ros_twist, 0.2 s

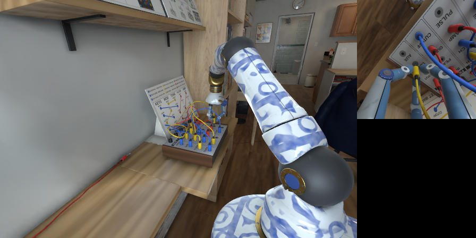R 441 -435 98, 2 0 -100, 93 36 2, 17, tips 0 -16 147, 14 8 146, -15 8 147. Base. Camera 120 356 459, 53 -76 -39, -83 -56 -4

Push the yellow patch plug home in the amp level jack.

twist: {linear: {x: 0.000, y: 0.000, z: 0.000}, angular: {x: 0.00, y: 0.00, z: 0.00}}
gripper: {position: 0.009}
thumb: {thumb_x: 0.000, thumb_y: 0.018, thumb_z: 0.000}
index: {index_x: -0.011, index_y: -0.004, index_z: 0.002}
middle: {middle_x: 0.012, middle_y: -0.006, middle_z: 0.001}
cmd_vel: {linear: {x: 0.000, y: 0.000}, angular: {z: 0.00}}
